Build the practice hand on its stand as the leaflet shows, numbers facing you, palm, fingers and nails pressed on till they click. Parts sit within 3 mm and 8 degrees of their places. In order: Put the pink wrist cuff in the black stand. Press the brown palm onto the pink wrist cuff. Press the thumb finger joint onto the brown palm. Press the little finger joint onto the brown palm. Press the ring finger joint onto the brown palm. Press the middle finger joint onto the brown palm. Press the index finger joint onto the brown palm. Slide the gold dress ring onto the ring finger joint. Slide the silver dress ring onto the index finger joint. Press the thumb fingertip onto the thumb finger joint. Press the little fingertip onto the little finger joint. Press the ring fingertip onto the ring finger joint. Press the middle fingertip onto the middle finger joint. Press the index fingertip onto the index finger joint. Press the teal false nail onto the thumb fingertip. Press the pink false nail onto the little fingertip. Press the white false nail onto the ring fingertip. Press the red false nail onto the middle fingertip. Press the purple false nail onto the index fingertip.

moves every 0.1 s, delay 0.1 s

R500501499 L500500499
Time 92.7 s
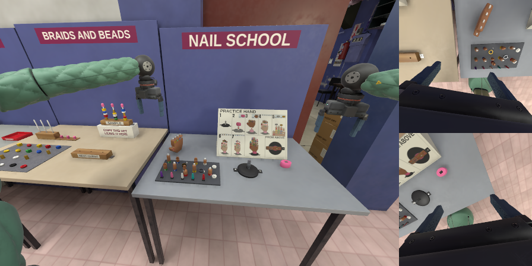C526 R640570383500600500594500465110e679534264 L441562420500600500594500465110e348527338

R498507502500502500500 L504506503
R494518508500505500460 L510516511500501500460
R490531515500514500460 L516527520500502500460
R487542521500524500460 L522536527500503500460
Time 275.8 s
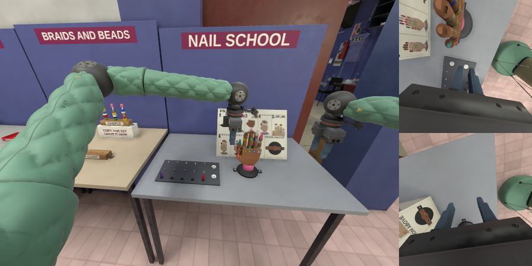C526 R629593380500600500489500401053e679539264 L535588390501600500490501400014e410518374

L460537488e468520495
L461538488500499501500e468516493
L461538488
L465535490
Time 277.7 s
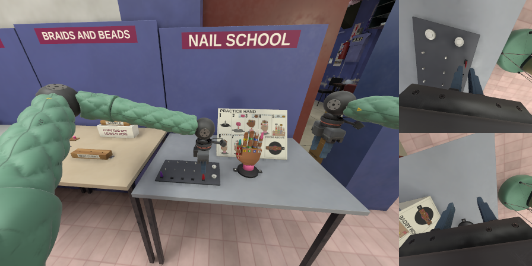C526 R629592380500600500489500401053e679539264 L506618382500600500491500400014e384533368

L499502499
L499508499
L499515499
L500517499
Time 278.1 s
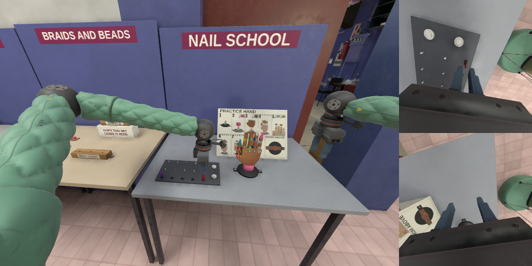C526 R629592380500600500489500401053e679539264 L505621382500600500491500400014e384535369

L500515499
L500512499
L499508499
hold
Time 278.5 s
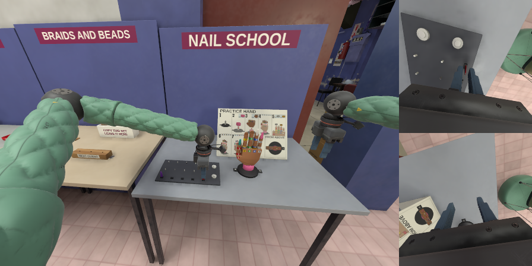C526 R629592380500600500489500401053e679539264 L506626381500600500491500400014e385537369

L500501500
L500500500500500500486
hold
hold
hold
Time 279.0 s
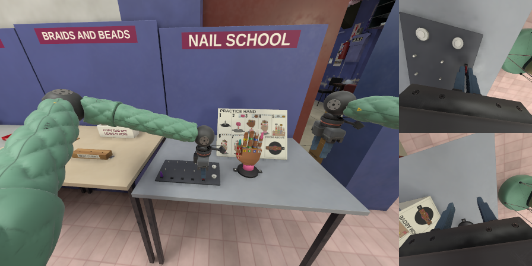C526 R629592380500600500489500401053e679539264 L505627382500600500491500400002e385538370

hold
L500501499
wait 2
L502488500e503493500
L506474501e507487500
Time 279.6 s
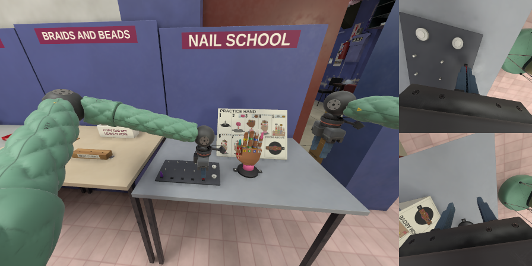C526 R629592380500600500489500401053e679539264 L506626382500600500491500400001e385537369

L517463505e516483503
L526460508e524480506
L533458510e531479508
L535458511e533480508
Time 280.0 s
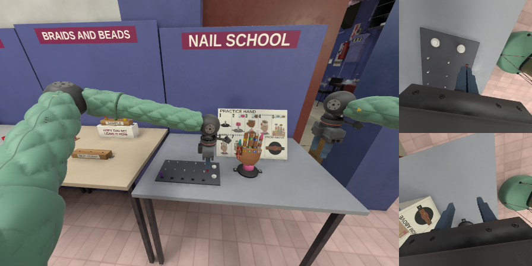C526 R629592380500600500489500401053e679539264 L512613384500600500491500400001e390530370

L536459511e534480507
L536459511e535480506
L536459511e536483506
L535461511e537484505
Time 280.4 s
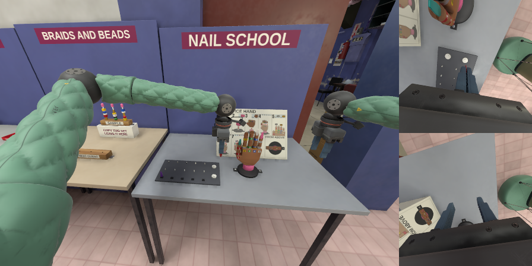C526 R629592380500600500489500401053e679539264 L528594389500600500491500400001e404521373

L537461511e539483504
L537460511e540484503
L537462512e540485502
L537463512e541486501
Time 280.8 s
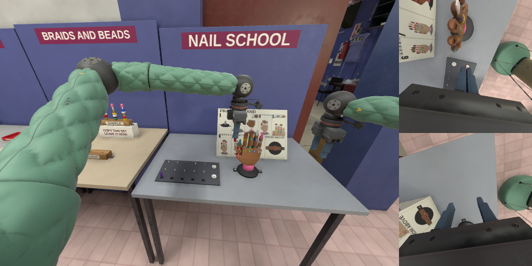C526 R629593380500600500489500401053e679539264 L543577394500600500491500400001e419513374

L535465511e540488500
L531470509e536491499
L522480507e528495500
L512491504e517499501
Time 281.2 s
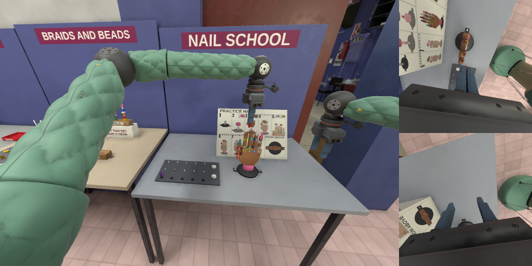C526 R629593380500600500489500401053e679539264 L559562399500600500491500400001e435507373

L504497502
hold
hold
hold
hold
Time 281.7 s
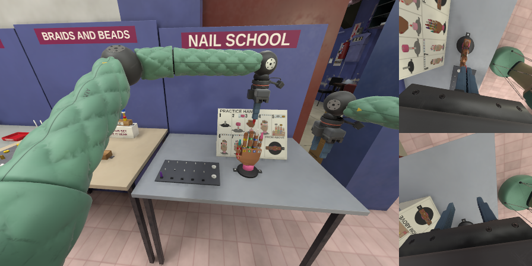C526 R629593380500600500489500401053e679539264 L562560400500600500491500400001e439506373

hold
hold
hold
L497501500
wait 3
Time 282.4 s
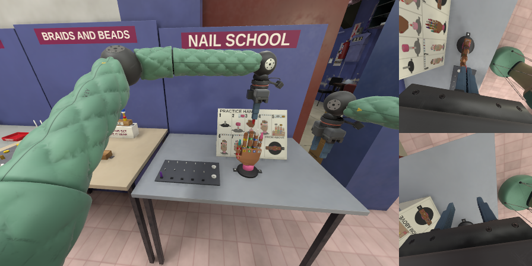C526 R629593380500600500489500401053e679539264 L562560400500600500491500400001e438506373

L499509498500499500500
L499518498500497500500
L499521498
L499518499e502508503
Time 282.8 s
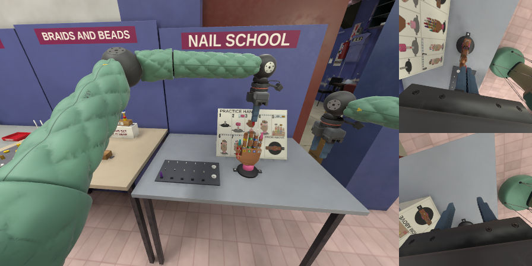C526 R629593380500600500489500401053e679539264 L562565400500600500494500400001e438509375

L498515499e502507503
L499512499e503507503
L499511500e504508504
L499510501e503507503
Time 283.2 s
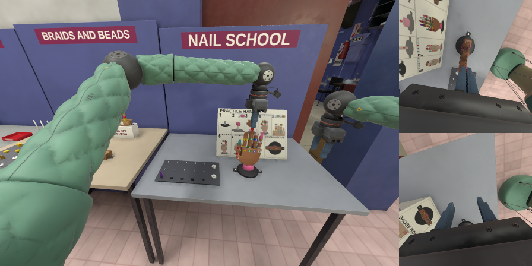C526 R629592380500600500489500401053e679539264 L562571400500600500494500400001e438511375

L499509501e503506503
L498509499e503506503
L498509499e502507503
L498509499e501506502
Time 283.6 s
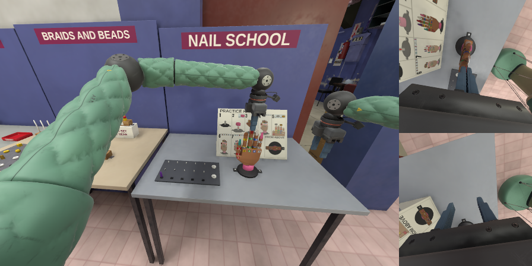C526 R629593380500600500489500401053e679539264 L562574400500600500494500400001e438512376

L499510499e503506502
L499509500e503507503
L498509500499500500500e503506503
L498509500
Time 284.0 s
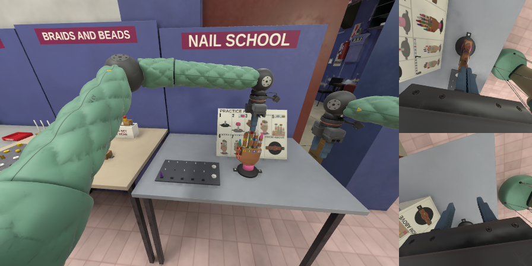C526 R629592380500600500489500401053e679539264 L562574400500600501494501400001e438512376

hold
L498508500
L499504500
L499499499
L498498499
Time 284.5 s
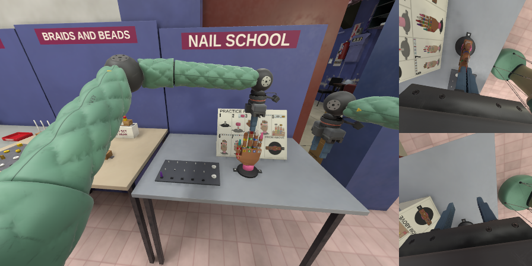C526 R629593380500600500489500401053e679539264 L562574401500600500494500400001e438512376

hold
hold
hold
hold
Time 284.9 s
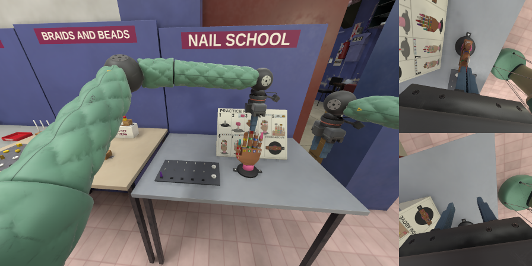C526 R629592380500600500489500401053e679539264 L562574400500600500494500400001e438512376

L499499499500500500513
hold
hold
hold
hold
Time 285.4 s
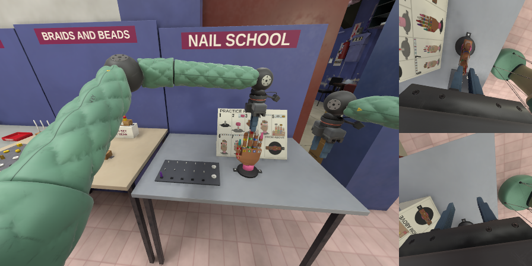C526 R629592380500600500489500401053e679539264 L562574400500600500494500400014e438512376

hold
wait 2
L494489499
L487481498
L470489495e475496496
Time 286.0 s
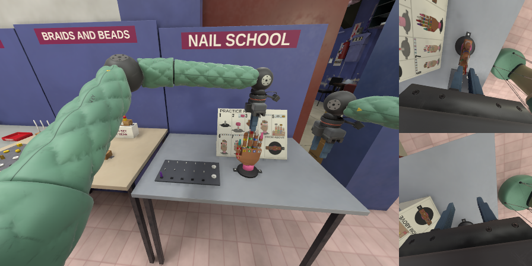C526 R629593380500600500489500401053e679539264 L561572400500600500494500400014e437512375

L454503493e459502496
L446512493e452508496
L446517493e452511495
L448519493500501500500e454514494
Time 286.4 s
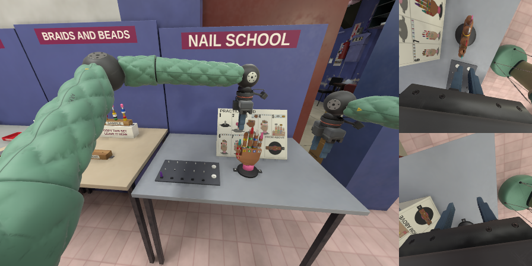C526 R629592380500600500489500401053e679539264 L542572398501600500494500400014e415512373

L448520493e454516493
L449521493e455515491
L450522493
L450523492
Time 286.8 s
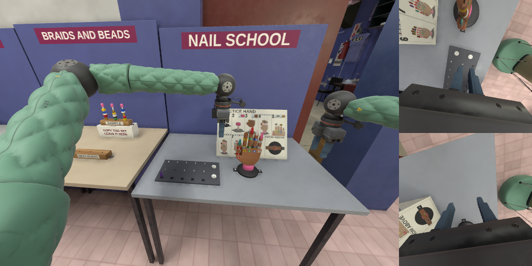C526 R629592380500600500489500401053e679539264 L523580395501600500493500400014e399517369

L449524493
L450524493500501501500e458519484
L450525493e459518482
L451524492e459520480
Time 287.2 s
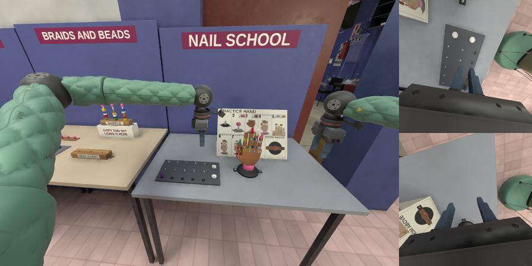C526 R629592380500600500489500401053e679539264 L501590392501600500492500400014e379525363

L450525492e459523478
L451526493e461524477
L453526493e463524476
L452527493500501500500e464525473
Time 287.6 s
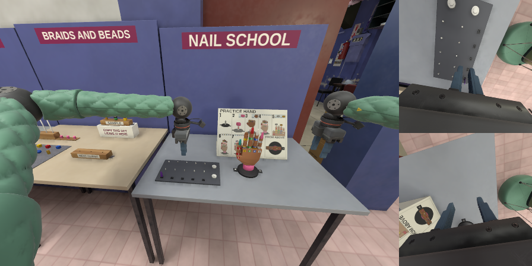C526 R629592380500600500489500401053e680539264 L480601390500600500492500400014e360535353

L454527493e466525472
L457527494e470524473
L464525494e475520476
L475520496
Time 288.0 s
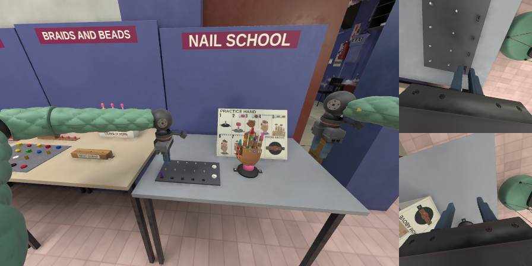C526 R629592380500600500489500401053e680539264 L461612387501600500491500400014e344546340

L487513497
L496506498
hold
hold
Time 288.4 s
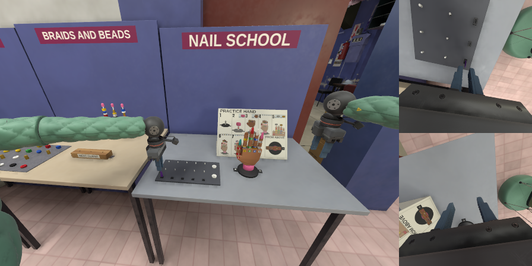C526 R629592380500600500489500401053e680539264 L453618386501600500491500400014e339550334

hold
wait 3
L502500499
L503499499
hold
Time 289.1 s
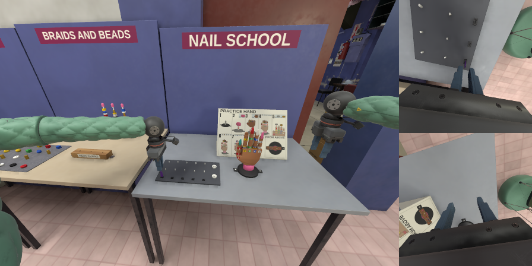C526 R629592380500600500489500401053e680539264 L454618386501600500491500400014e339550335

hold
L500508499
L500515499500500501500
L500518499
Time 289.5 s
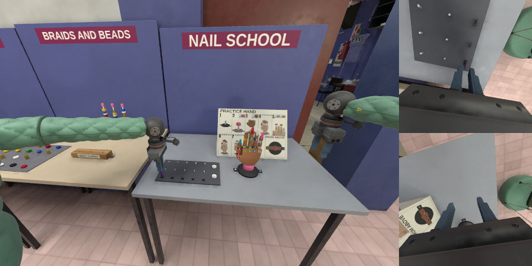C526 R629592380500600500489500401053e680539264 L454620386500600500491500400014e340550335

L500516499
L500512499
L500507499
L500504499
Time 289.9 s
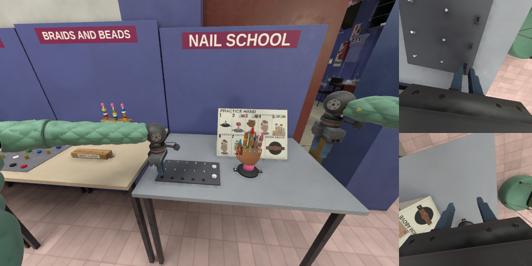C526 R629592380500600500489500401053e680539264 L454626386500600500491500400014e340552336

hold
hold
L500500499500500500486
hold
hold
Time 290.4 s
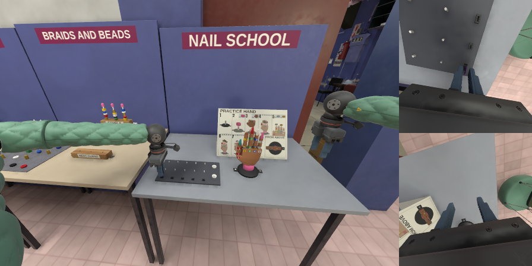C526 R629592380500600500489500401053e680539264 L454627386500600500491500400014e340552336

hold
L501500498
hold
hold
hold
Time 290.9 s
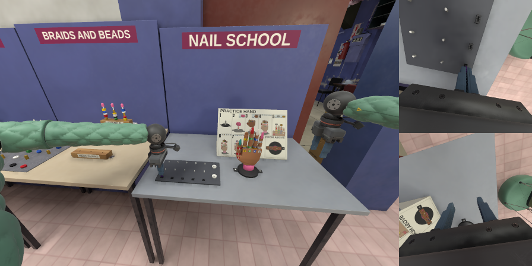C526 R629592380500600500489500401053e680539264 L454627386500600500491500400001e340552336

L503488499
L507475499e507489506
L521466501e515481515
L534463504e526475525
